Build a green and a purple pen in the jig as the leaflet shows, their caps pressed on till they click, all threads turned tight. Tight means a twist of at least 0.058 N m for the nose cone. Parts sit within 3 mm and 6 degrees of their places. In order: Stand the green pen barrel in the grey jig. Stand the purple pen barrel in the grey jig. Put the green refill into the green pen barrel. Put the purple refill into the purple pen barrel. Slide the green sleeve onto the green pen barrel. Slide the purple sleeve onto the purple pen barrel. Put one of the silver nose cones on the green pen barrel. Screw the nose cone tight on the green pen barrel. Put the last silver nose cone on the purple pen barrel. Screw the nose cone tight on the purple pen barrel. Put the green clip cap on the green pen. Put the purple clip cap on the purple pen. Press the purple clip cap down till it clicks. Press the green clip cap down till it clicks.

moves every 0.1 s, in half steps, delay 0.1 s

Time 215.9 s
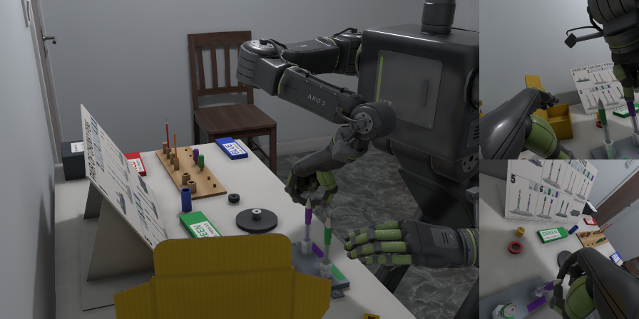C523 R532621468500600500417500555001t518535606i520557608m507545563r490543556l478542550e508559511 L553622427428562532570565531096t515512623i521394624m504394625r487393622l472396602e652638465

hold
hold
Rt502507497i501493496
R501500502500494500500t501503499i500497499
R499500503500476500500t500499500i500501500e496488506
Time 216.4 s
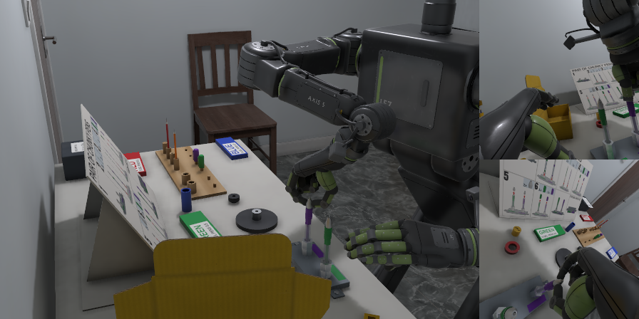C523 R532621468500600500417500556001t518535606i520557608m507545563r490543556l478542550e508559511 L553622427428562532570565531096t515512623i521394624m504394625r487393622l472396602e652638465

R499500503500454500500t500496501i500503500
R499498503500426500500t500495501i500505500e487448524
R497498503500406500500e482436537
R497496503500396500500t500499500i499503500m500499503r500498502l500499502
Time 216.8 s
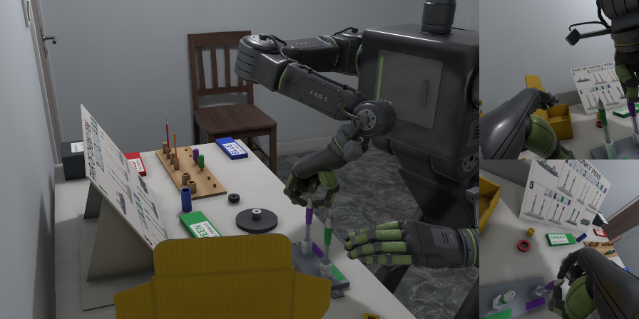C523 R531621467500600500402500517008t518530607i520561608m507545563r490543556l478542550e505550516 L553622427428562532570565531096t515512623i521394624m504394625r487393622l472396602e652639465

R499498503499394498500i499502500m500500506r500499504l500499503
R499498503499394498500i499501500m500500506r500498507l501498506
R499498503500394500500t499500500m500500506l501499503
R498498501500394500500i499500500m500499505r500500504
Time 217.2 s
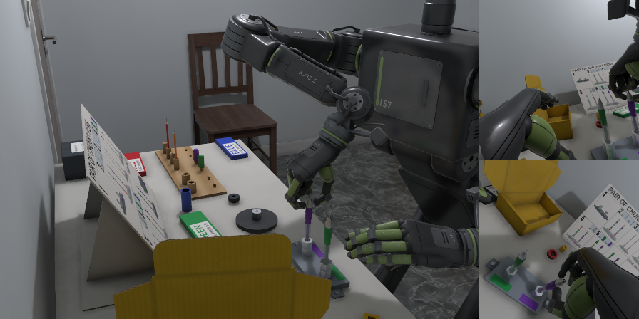C523 R531621468501600501418501443009t518530607i518563608m507545569r490541561l478540555e496546532 L553622427428562532570565531096t515512623i521394624m504394625r487393622l472396602e652639465

R497498499500394500500m500499504r500500502l500500502e469492595
R498498501497406499500r500500502
R498496501497418499500r500500502
R497496499499430498500r500500502l500500502e499476537
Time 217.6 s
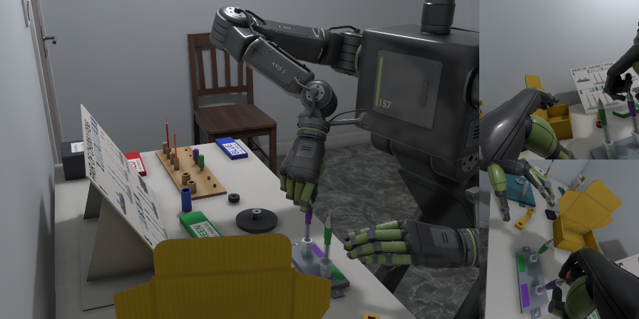C523 R531621468500600500477500403008t517530607i518563608m507543574r490541564l478540557e491544549 L553622427428562532570565531096t515512623i521394624m504394625r487393622l472396602e652639465

R499498498499440498500r500499501
R499498498500448500500
R500498500500452500500
R500498500500452500500l501499501
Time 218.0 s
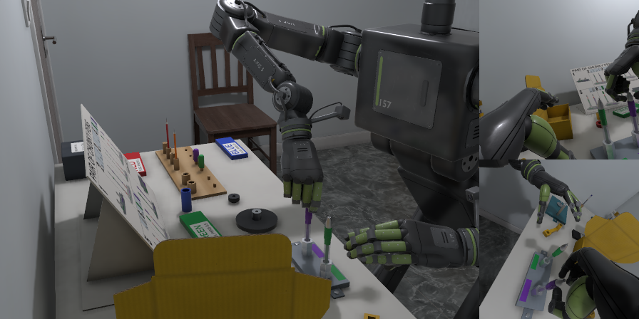C523 R530621467500600501520501402008t517530607i518563608m507543574r490540566l478540559e493538551 L553622427428562532570565531096t515512623i521394624m504394625r487393622l472396602e652639465

R500498500498452501500m500500501
R502498499498452501500
R503498501500448500500
R503498501500444500500
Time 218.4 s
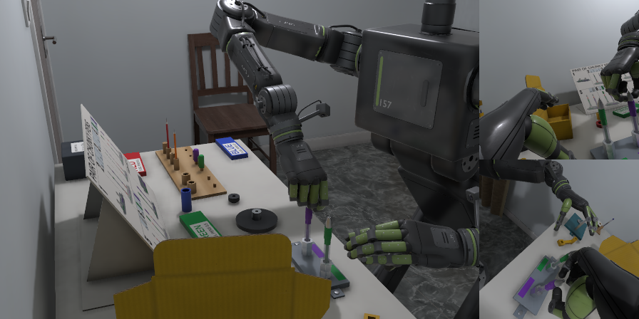C523 R530621466499600500553500415008t517530607i518563608m507543574r490540566l479539560e491546551 L553622427428562532570565531096t515512623i521394624m504394625r487393622l472396602e652639465

R503498501499440498500
R503500501500428500500e499556468
R503500501500418500500
R504498499500406500500e515536432
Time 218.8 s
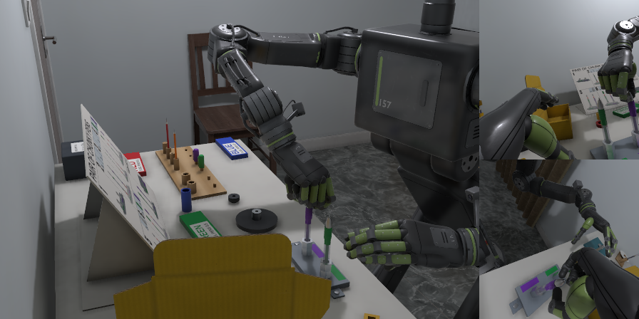C523 R531621466500600500586500449008t517530607i518563608m507543574r490540566l479539560e490559545 L553621427428562532570565531096t515512623i521394624m504394625r487393622l472396602e652638465

R504498500500396500500
R505498502498392501500e536512406
R503500503500394500500
R503498503501394502500e548494410
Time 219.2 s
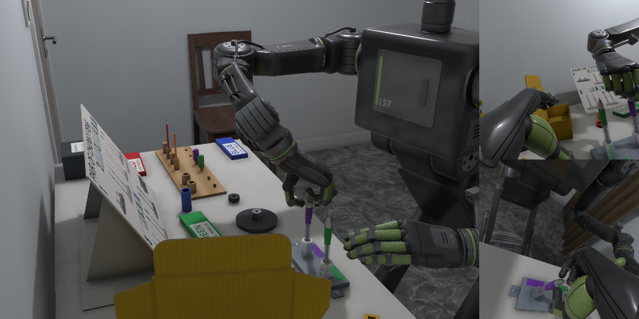C523 R531621466501600499598499522008t517530607i518563608m507543574r490540566l479539560e497563527 L553622427428562532570565531096t515512623i521394624m504394625r487393622l472396602e652639465

R503498503499396503500e548482422
R500498504499414503500
R500498506501438502500
R500498504501466502500
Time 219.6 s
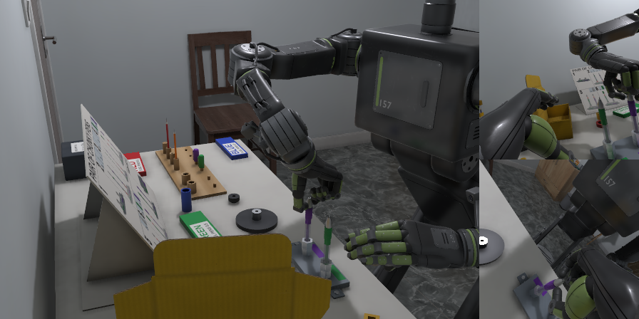C523 R532621466501600500562500578008t517530607i518563608m507543574r490540566l479539560e504561515 L553622427428562532570565531096t515512623i521394624m504394625r487393622l472396602e652639465

hold
hold
hold
R501498502500502500500t500505500i501495500
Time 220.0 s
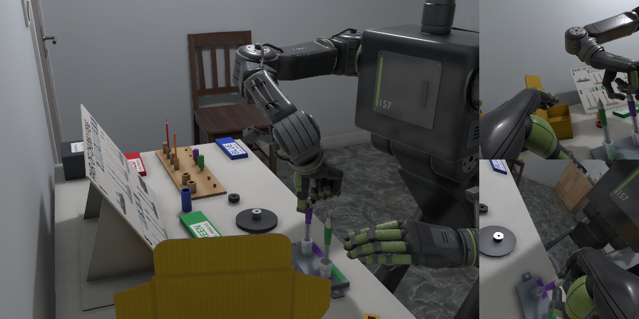C523 R532621467500600500555500584008t517530607i518563608m507543574r490540566l479539560e505561514 L553622427428562532570565531096t515512623i521394624m504394625r487393622l472396602e652639465

hold
R501498502500504500500i500495500
Rt500502500i500495500
R499498503498504501500t500499499i500498499
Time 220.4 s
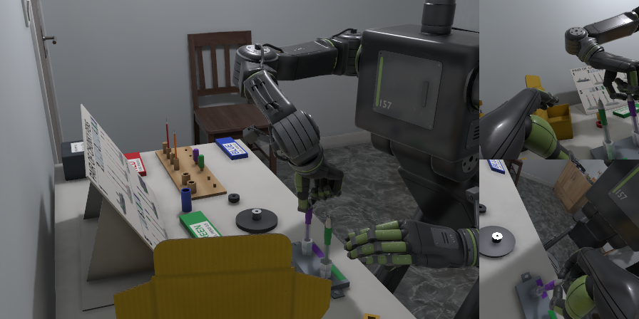C523 R532621466500600500556499583002t517534607i518559609m507543574r490540566l479539560e505561514 L553622427428562532570565531096t515512623i521394624m504394625r487393622l472396602e652639465

R501498504498508501500t501503497i501495497m500500497r500501498l500501498
R501498502500524500500t501507495i501493495r500500497l501500497e492498512
R501498502500544500500t501508496m500500497r500500497l501500497
R498498501500572500500t501509496i502491496m500500497r500500497l501500497e469500548
